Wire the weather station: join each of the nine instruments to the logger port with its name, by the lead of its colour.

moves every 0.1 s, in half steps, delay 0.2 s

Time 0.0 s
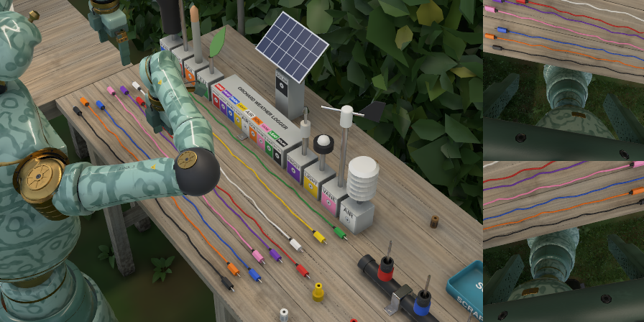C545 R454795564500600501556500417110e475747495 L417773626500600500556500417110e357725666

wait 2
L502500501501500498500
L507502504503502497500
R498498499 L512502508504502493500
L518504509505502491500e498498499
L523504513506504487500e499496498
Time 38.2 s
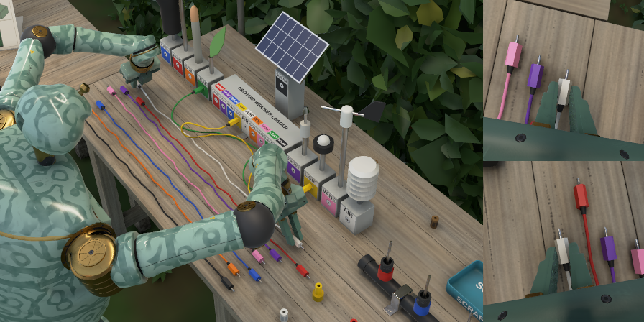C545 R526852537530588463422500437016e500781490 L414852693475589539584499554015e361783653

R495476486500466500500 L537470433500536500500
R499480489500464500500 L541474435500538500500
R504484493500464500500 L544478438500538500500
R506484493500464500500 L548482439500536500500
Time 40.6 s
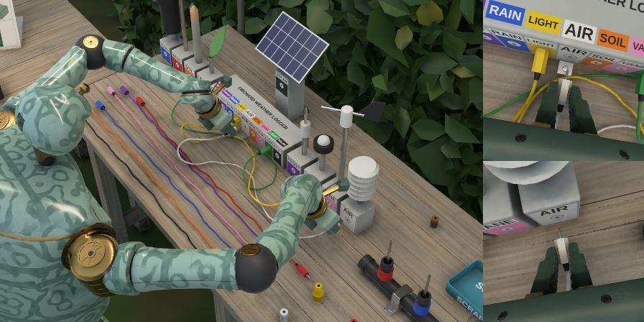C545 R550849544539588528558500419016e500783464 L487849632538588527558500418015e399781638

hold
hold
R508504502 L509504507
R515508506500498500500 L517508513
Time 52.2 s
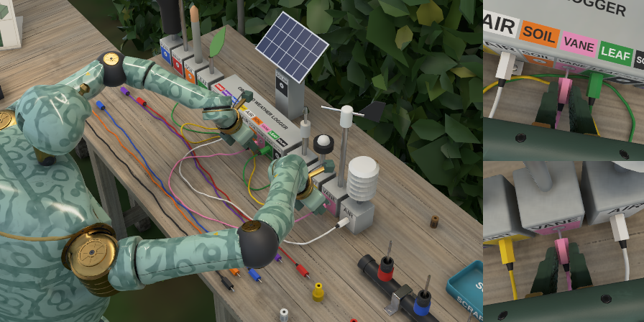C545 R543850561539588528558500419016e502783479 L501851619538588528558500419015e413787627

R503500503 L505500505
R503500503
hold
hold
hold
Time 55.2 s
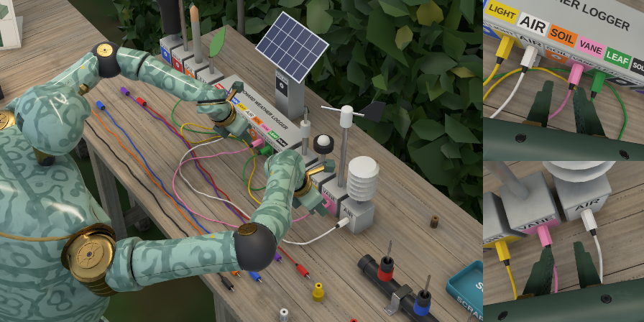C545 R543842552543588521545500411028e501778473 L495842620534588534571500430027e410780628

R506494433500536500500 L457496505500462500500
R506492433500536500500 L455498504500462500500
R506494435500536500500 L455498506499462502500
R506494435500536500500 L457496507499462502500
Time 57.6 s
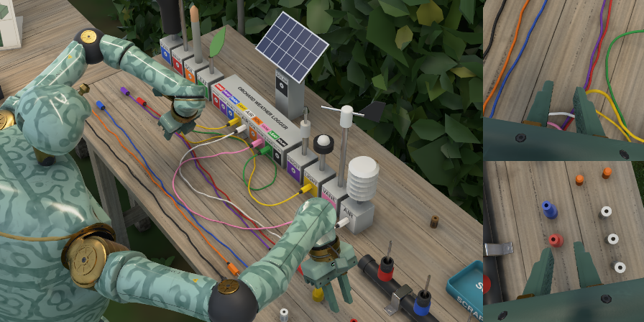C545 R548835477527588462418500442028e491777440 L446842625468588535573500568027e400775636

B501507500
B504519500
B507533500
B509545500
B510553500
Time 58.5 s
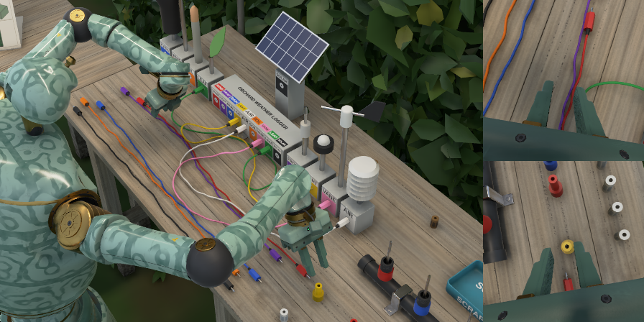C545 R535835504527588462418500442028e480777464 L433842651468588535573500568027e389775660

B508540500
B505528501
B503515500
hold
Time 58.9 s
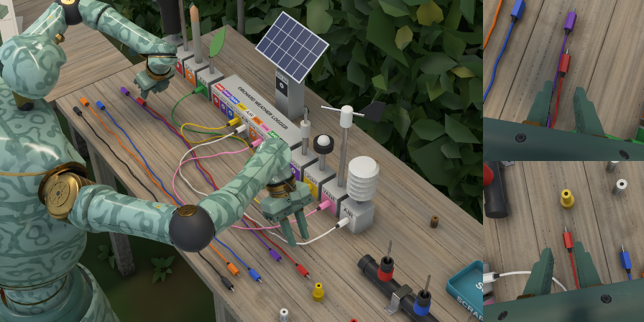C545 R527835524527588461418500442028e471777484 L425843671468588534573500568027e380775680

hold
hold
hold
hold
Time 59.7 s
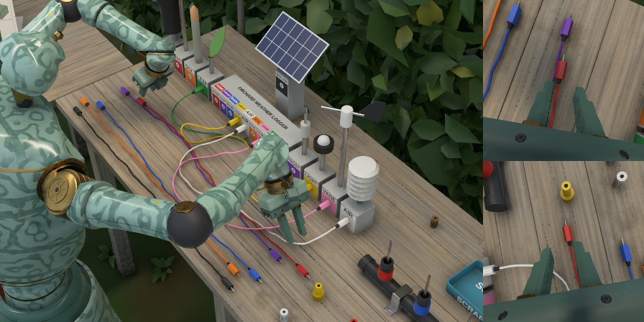C545 R526835525527588462418500442028e469777488 L424842672468588535573500568027e378775683

R504544487 L490520512484500519500
R507556481 L490526514480500521500
R508560479 L486530515480500519500
R507556481 L484532514485500517500
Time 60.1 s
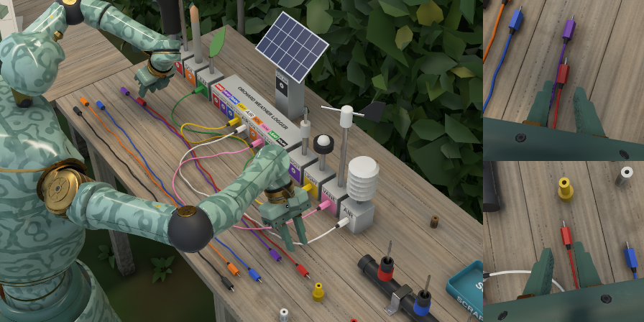C545 R527843523527588461418500442028e470780487 L423846674459587526573514567027e379777683

R507548481 L480534511491500510500
R509538484 L479532507497500503500
R506524487 L484524506
R502514492 L491514504
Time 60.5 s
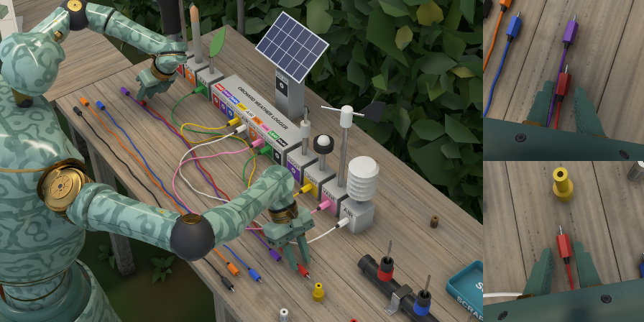C545 R529855519527588461418500442028e470785486 L419853677450585518570528565027e381782683

L496506501
hold
R500500500500502500492 L498500499500500500492
L498502499
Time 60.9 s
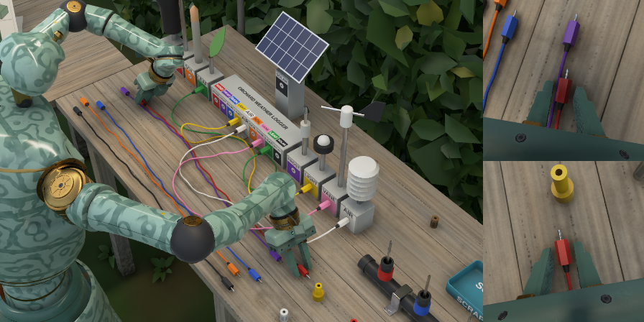C545 R530857517527588462418500442028e470787486 L418856677450585518570528565027e379784685

R500500500500500500500
hold
R500500500500500500481 L500500500500500500481
hold
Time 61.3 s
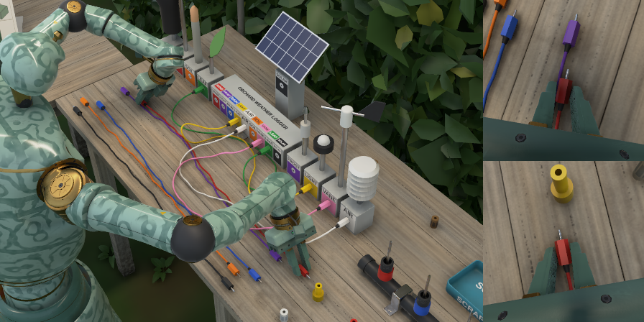C545 R530857517527588461418500443019e470787486 L418856677450585518570528565019e379784685

hold
hold
R498490501500498500500 L501492502
R496478505 L505482505500502500500
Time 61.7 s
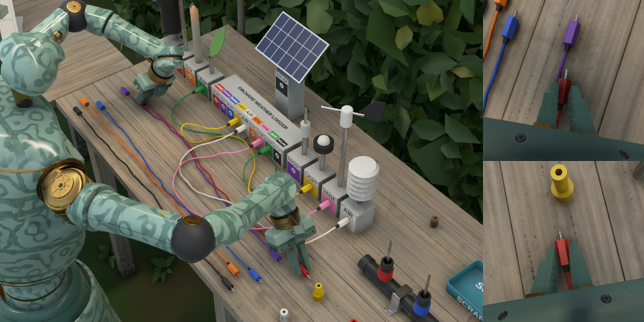C545 R530857517527588461418500443016e470787486 L417856677450585518570528565014e379784685

R489466524500492500500 L506470510501508498500
R479462546500486500500 L506464514501516496500
R469464568500478500500 L508468517499524496500
R461468587500472500500 L509474519499530496500
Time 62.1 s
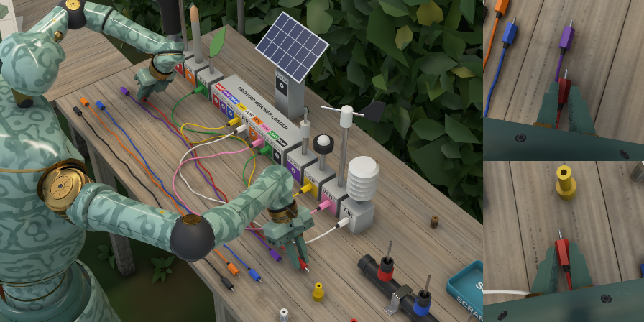C545 R528853521529588463421500439016e470785486 L419852679452585520573527562013e379781684

R457472594500470500500 L509478521500532494500
R456474598502470501500 L507480521500532494500
R454480597502470501500 L507482519500534494500
R454482599499468502500 L509484519500534494500
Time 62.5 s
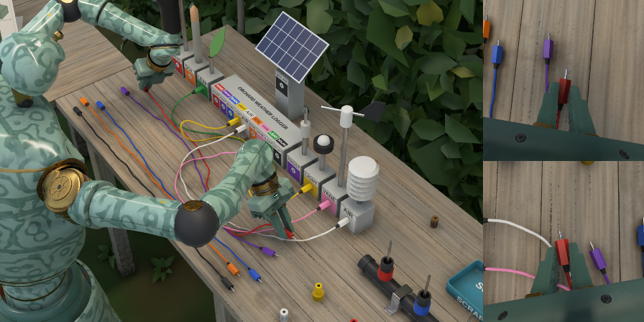C545 R520846540536588469435500424016e472781491 L421846683460587529586524544013e377775685

R454484599499468502500 L509486519500534494500
R456486600502468501500 L509488519498534493500
R454488599502468501500 L509490519498534491500
R454490599502468501500 L509490519500532492500
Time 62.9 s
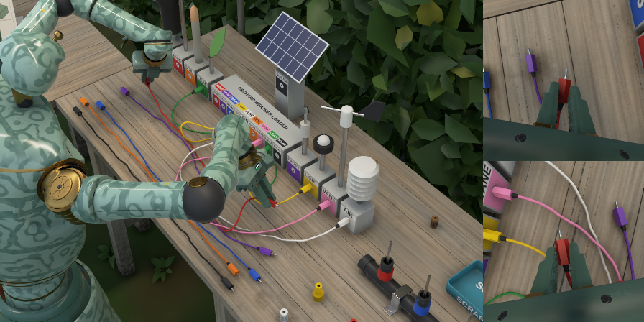C545 R510842562542588478455500411016e476776503 L423843688473589538596520520013e372772686

R455490602502468501500 L507492519500532494500
R453492601500468500500 L510492517500534494500
R454494599500468500500 L510494517500534494500e469508516
R453496601502468501500 L510494517500534494500
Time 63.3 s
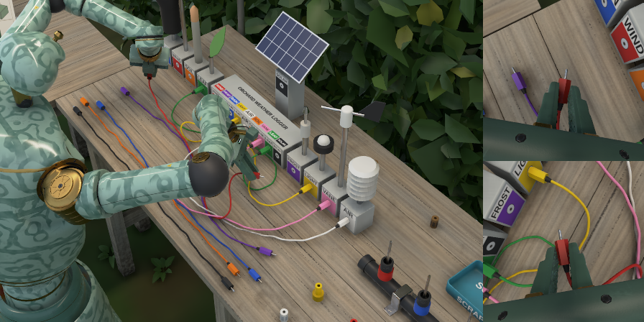C545 R500840584546588489478500403016e478773518 L425842692488590542599515495013e366770689

R453498601502468501500 L510496517500534492500
R454500599502468499500 L508498517500534492500
R451500601502468499500 L508500515500534494500
R451502601500468500500 L508500515500534494500
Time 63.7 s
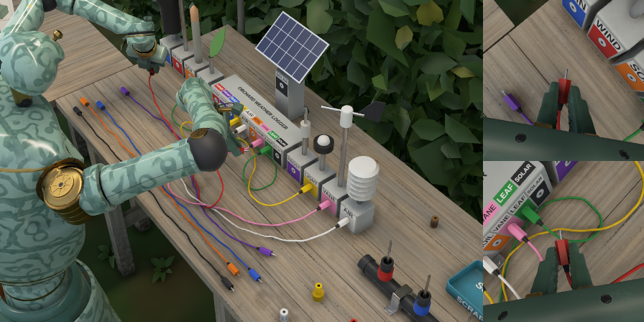C545 R490840607547588501502500400016e477772535 L427841696504590543595510469013e359772693

R453504601500468500500 L510502515500534494500
R454506599502468501500 L510502515498534493500
R452508599502468499500 L508504515498534493500
R452510599502468499500 L508506515500534494500
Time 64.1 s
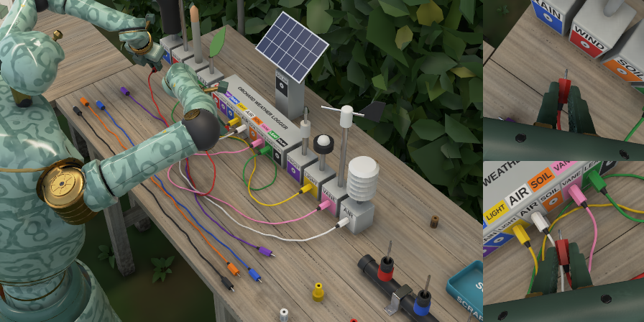C545 R480841629546588512525500403016e473774552 L430841699519590539584506446013e352774696

R454514599500468500500 L508510515500532492500
R457518596500470500500 L508512515500532494500
R467520582502474499500 L510518515500526494500
R482522564502480499500 L513520514499520496500
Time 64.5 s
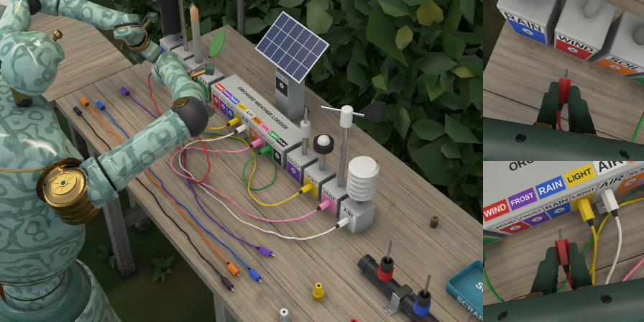C545 R470844651542588522548499412016e465778568 L432843703532589532568502427013e345778698

R498520539502488501500 L514518510501512498500
R505516518 L510512507
R507508506 L505506504
hold
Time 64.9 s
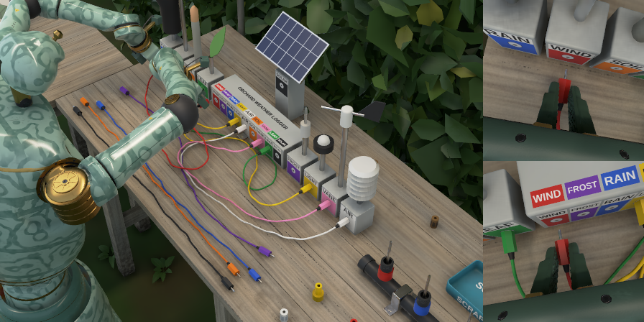C545 R466848663538588528558500419016e459784578 L435848706538589527558500418013e344782699

hold
hold
R504504501501500498500 L505502505501502498500
R509508505501498498500 L511506511501504498500
R509506507 L513506512
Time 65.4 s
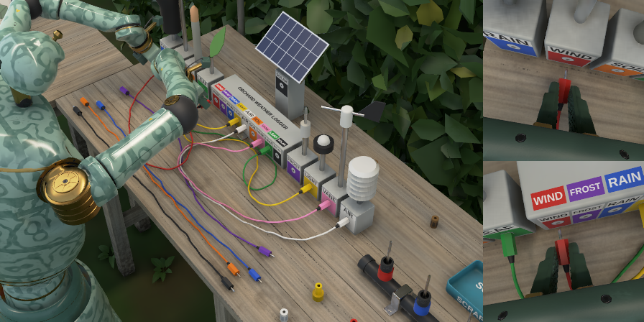C545 R467849664538588528558500419016e459785579 L435848706538588527558500418013e344782699

R509500507 L510502507
R510498507 L511498505
R510498507 L511498505
L507498504
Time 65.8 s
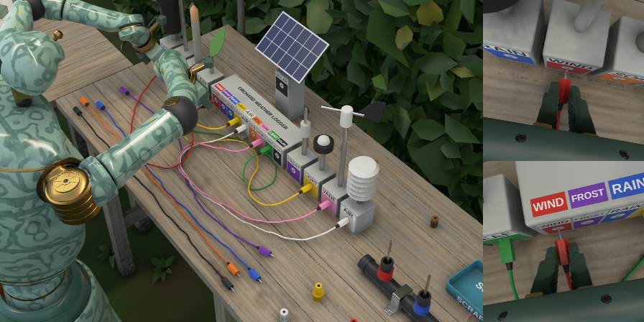C545 R469850665539588528559500419016e458786579 L438850708539588527556500417013e346783699

R506498502501500498500
hold
hold
R512498508 L512498508
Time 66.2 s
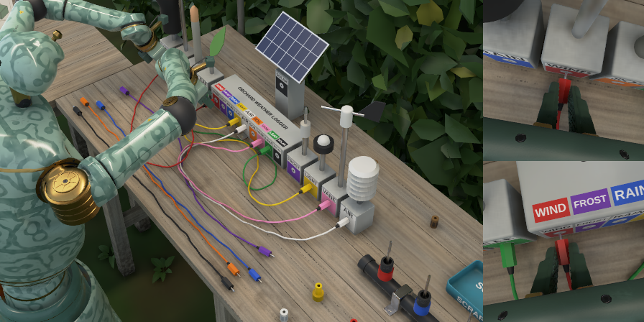C545 R469851666539588528559500420016e457787580 L439849709538588526556500417013e347784699

R522498512 L519498514
R525498515 L522498517
R528498518 L526498520
R525498515 L524500517
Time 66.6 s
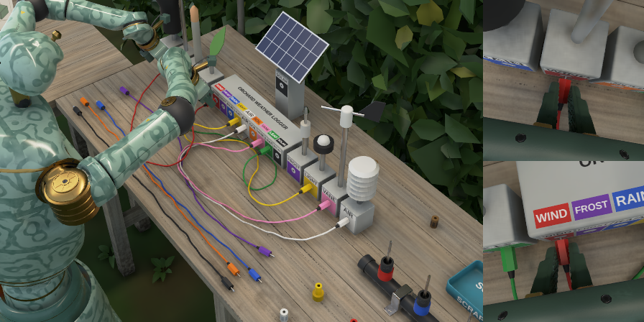C545 R471850667538588528559500419016e457788581 L440849710538589526556500417013e349784699

R520498512 L518498511
R507498504 L507498504
R497498497 L495498496
R495498495 L493498494
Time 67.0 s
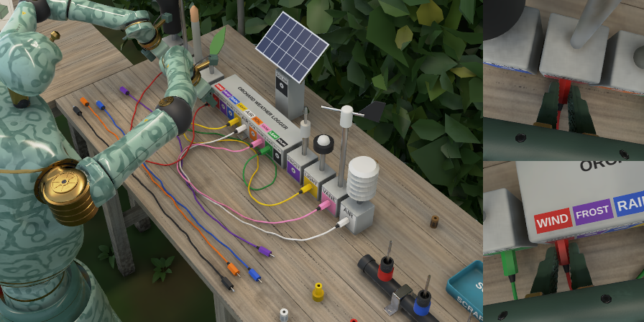C545 R471851667538589527559499419016e455789582 L441849710537589526557500418013e351784698

hold
L497498495
hold
R497498495500500500512 L497498495500500500514
hold
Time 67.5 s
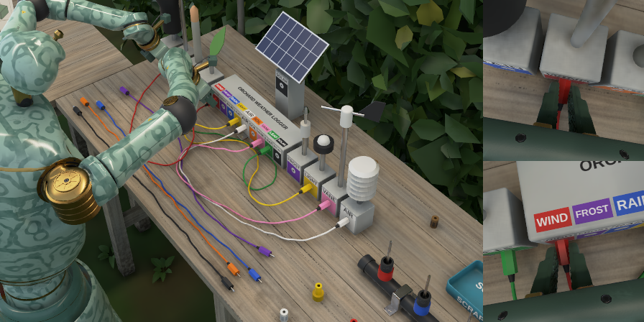C545 R471851667539587529559500420016e457787581 L441849710539588527556500417013e349784699

hold
hold
R498496499 L498498499
R495486496 L495488496
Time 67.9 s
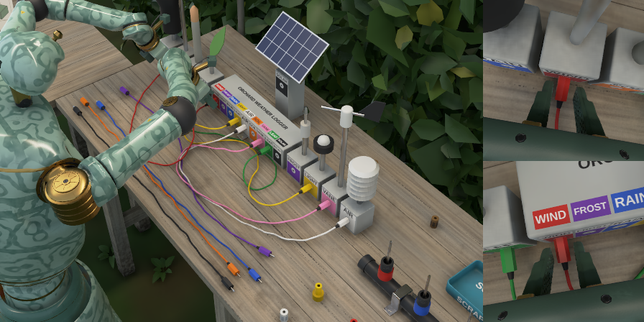C545 R471850666539587529559500420028e457787580 L440849710539588527556500417027e348784699

R491476489500502500500e505486495 L488476490
R489468472500506500500e516478481 L481466486500496500500
R494464455500510500500 L476464483500488500500
R506470433500516500500 L476472483500478500500
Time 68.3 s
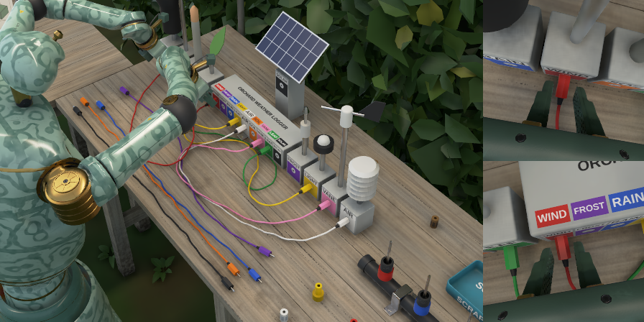C545 R470848666539587528559500419028e458785580 L439847709539588527556500417027e347783699

R516482413500522500500 L476486483500472500500
R523492401499528502500 L478494483498468499500
R526496397499530502500 L478498483499466502500
R528496398498530499500 L478498483499464502500
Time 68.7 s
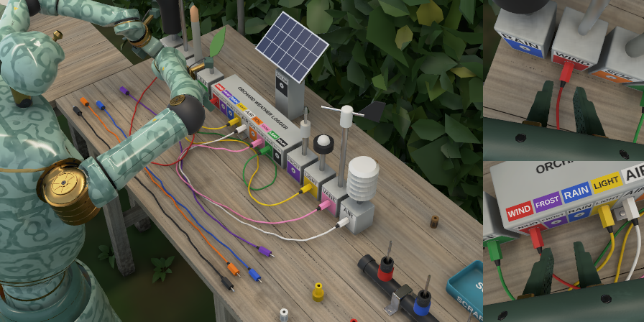C545 R471842652542587524549500413028e464778570 L434841706535588532568500427027e344779699

R529496396498530499500 L476498481500464500500
R526498397499530502500e528488429 L476500483500464500500
R527498395499530502500e526496428 L476500483499464502500
R527500395498530499500 L476500481499466502500
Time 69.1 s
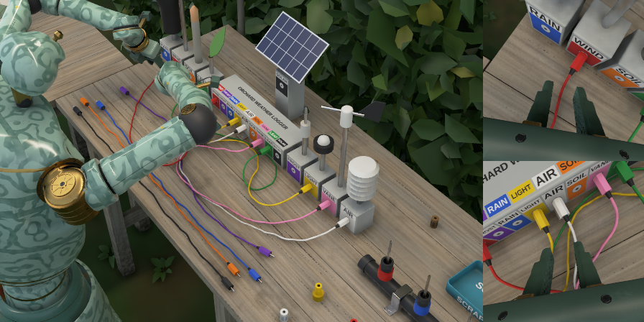C545 R477841630547587515529500404028e471773555 L429841702525588540585499447027e346777698

R527498395498530499500 L476498481500464500500
R526498397498530499500 L476500481500464500500
R527500395499530502500 L476500481499466502500
R526500397499530502500 L476500483499466502500
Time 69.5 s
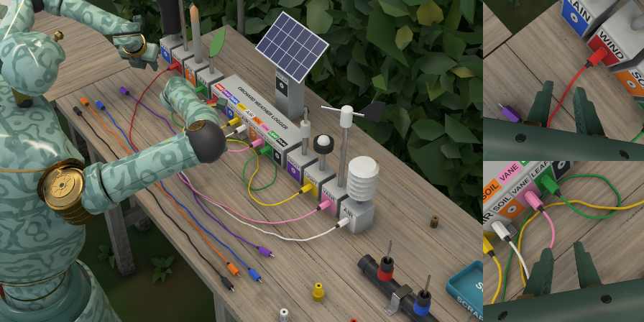C545 R482841608548587505508501400028e476772539 L424841698514588545596499472027e350775697

R525500395498530499500 L476500481500464500500
R524498397498530499500 L474500480500464500500
R526498397500530500500 L474500480500464500500
R525500395499530502500 L476500481500464500500
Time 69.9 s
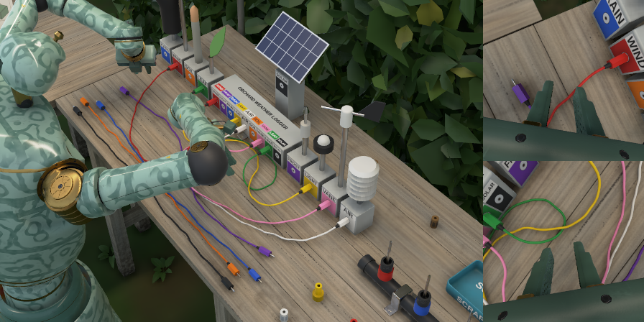C545 R488841586548588494486501401028e477771522 L419842695501588547600500499027e353774695

R524502397498530501500 L477500479499466502500
R524502397498530499500 L477500479498466501500
R524502399498528499500 L476502481500464500500
R523502403498528499500 L476502481500466500500
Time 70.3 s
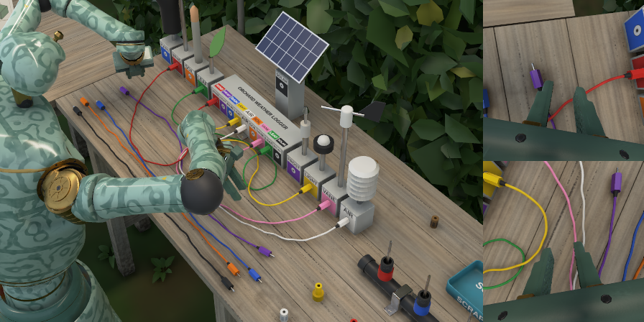C545 R494841564544588484465501406028e474773503 L413842690488588546597500526027e356773694

R521502408500526500500 L478500481500470500500
R515502430500520500500 L483500485500476500500
R511500453498514499500 L489500489500484500500
R506500477e494514484
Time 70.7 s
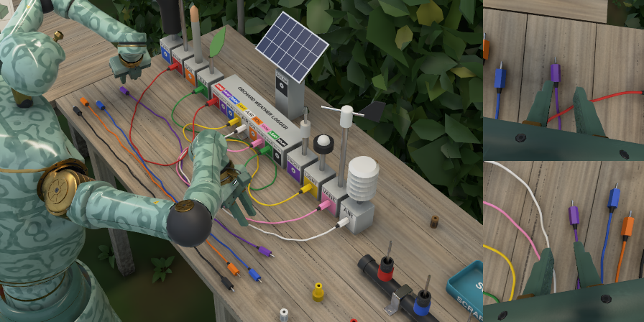C545 R499842543540588476447501415028e468778486 L408842686477588541587500549027e358774694

L498500499499498502500
hold
hold
R507512496500502500500 L496512505500494500500
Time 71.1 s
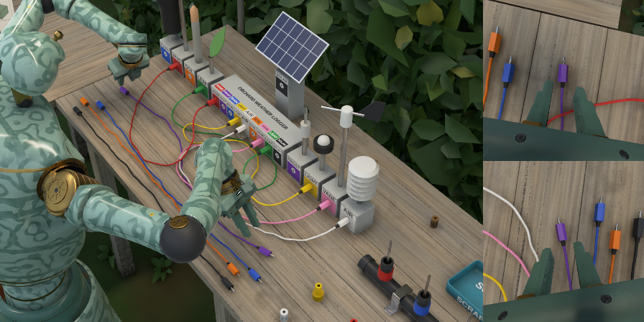C545 R500842537539588473442500419028e466781481 L407842685474588539583500556027e358774694

R515528492 L493528510501488498500
R522544489 L491542518500482500500
R526552489 L488550522500482500500
R522548487500500500500 L484548519500488500500
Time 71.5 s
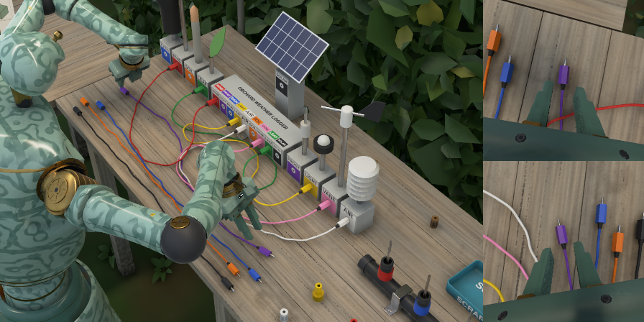C545 R502845536538588472441500419028e467782481 L406845686472588538581500559027e359776694

R516538488e501522498 L486538515
R509524490500500500500e499522496 L489524509
R506514493e499512496 L495514505
L498506501
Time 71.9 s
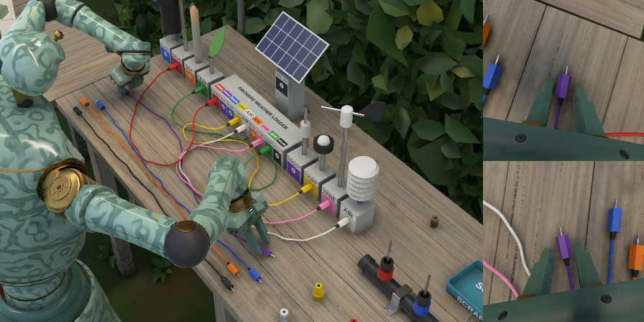C545 R507855533538588472441500419028e467786482 L404855690469588535575500567027e358783696

hold
hold
R498500499500500500473 L498498499500500500473
hold
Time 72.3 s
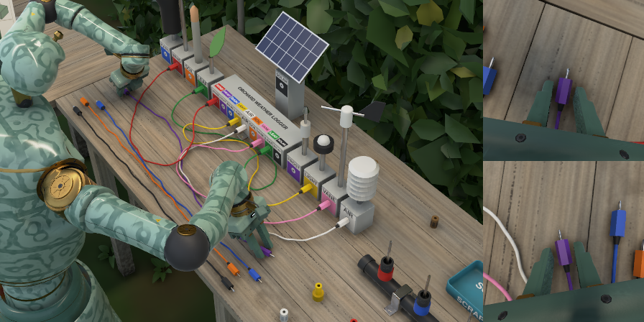C545 R508857533538588472441500419028e467788481 L403858691469588535575500566027e357784697

hold
hold
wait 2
R500490500 L500490500
R499478502500498500500 L499478502500504500500
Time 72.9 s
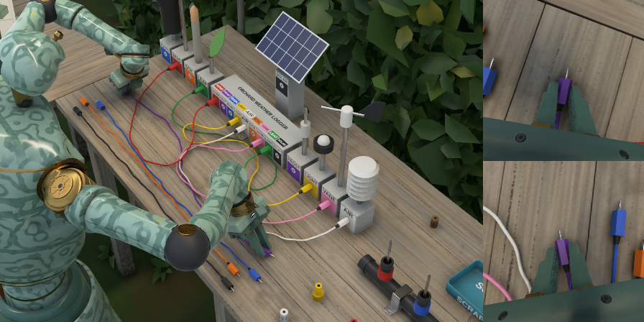C545 R508857533538588472441500419016e467788481 L403857691469588535575500566015e357784697

R503468513500494500500 L499468510500510500500
R504464524500488500500 L501466519501518498500
R507470535500480500500 L503470528500526500500
R509474542500474500500 L501476534500534500500
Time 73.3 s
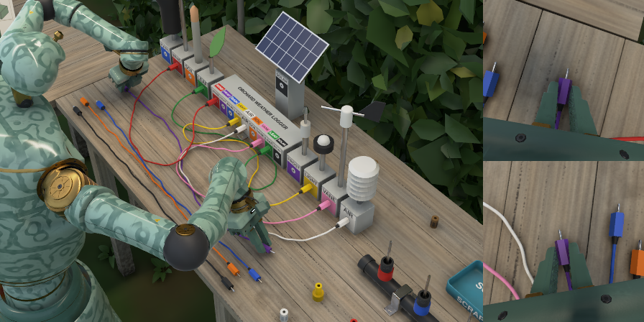C545 R508853534539588473443500418016e467787481 L403853692470588536577500564015e356781697

R512478547500472500500 L502478536500538500500
R509478548502472499500 L504478538500538500500
R509480548502470499500 L504480538500538500500
R509480548500470500500 L504480537501538498500
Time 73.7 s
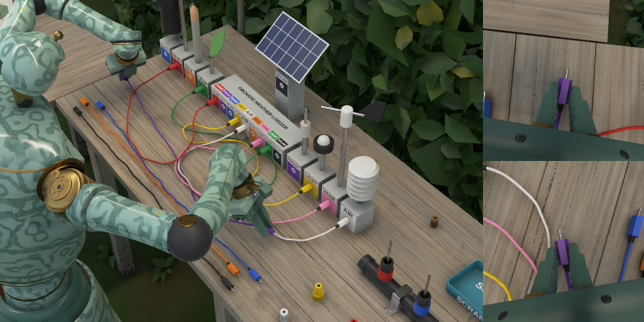C545 R510848543543588480458499409016e469784485 L404848699480588542590500543015e349777697

R509480548500472500500 L503480534502538499500
R510478546500472500500 L505480533502538501500
R509480544500472500500 L519480516500538500500
R507484543500472500500 L535482493501536498500
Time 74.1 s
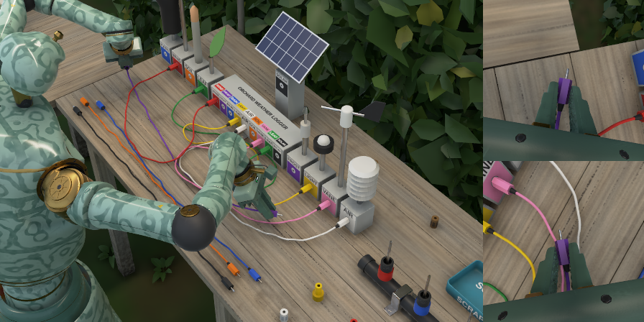C545 R512843553546588490479500402016e471781489 L405844707493588546599500516015e341775698

R506490539500474500500 L555486465501536498500
R505494535502474499500 L572490441500536500500
R505498535502474499500 L580494427500536500500
R505500535500474500500 L583498424500534500500
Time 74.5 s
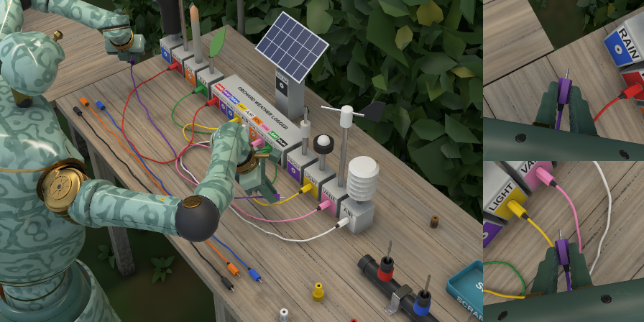C545 R514840563547588499500499400016e473780493 L412840706506588547599500488015e341774698

R502500536500474500500 L586500422499534498500
R503502534500474500500 L584504422499536498500
R503506534500474500500 L582504421500536500500
R503508534502474501500 L584506422500534500500
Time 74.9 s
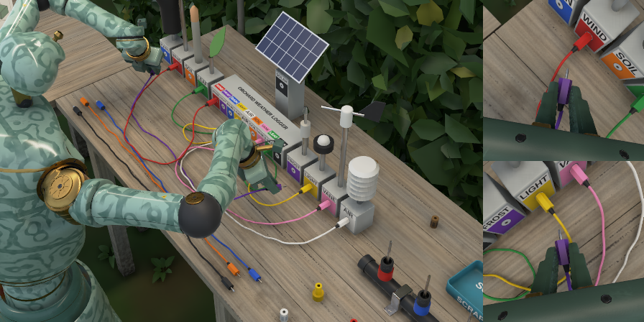C545 R515840571547588509519500402016e474780496 L431840690518588544593500462015e357772694

R503508534502474501500 L584508422499534498500
R501510534500474500500 L584512422499536498500
R501512534501474498500 L582514423501536498500
R504514532501474498500 L579516426501532498500
